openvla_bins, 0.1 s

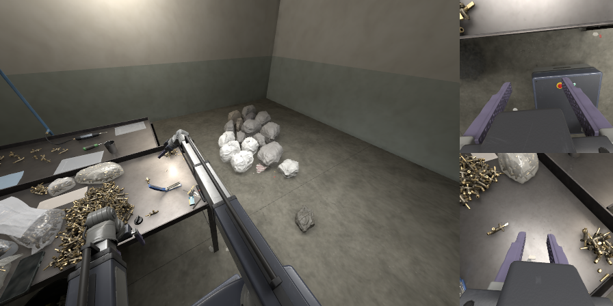R -455 12 1018, -73 48 48, 11 -61 79, 33. L -416 401 644, 0 79 61, 87 -30 39, 80. Camera 1484, 0 -79 -61

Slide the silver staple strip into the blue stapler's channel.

128 134 133 128 128 128 106 128 135 134 128 128 128 255
